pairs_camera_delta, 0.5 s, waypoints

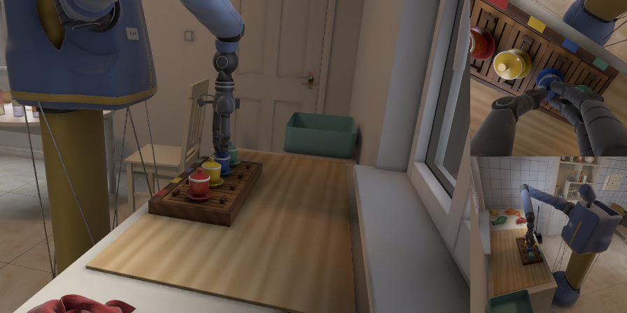R -42 -36 1192, -5 95 30, -18 -31 93, 3, tips 0 -13 177, 15 12 179, -15 11 178. Base. Camera 475, 4 -95 -30

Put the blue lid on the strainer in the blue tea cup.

position x=+0 y=+6 z=+2 grip=+1 thumb thumb_x=+0 thumb_y=-1 thumb_z=+0 index index_x=+0 index_y=+1 index_z=+0 middle middle_x=+0 middle_y=+0 middle_z=+0
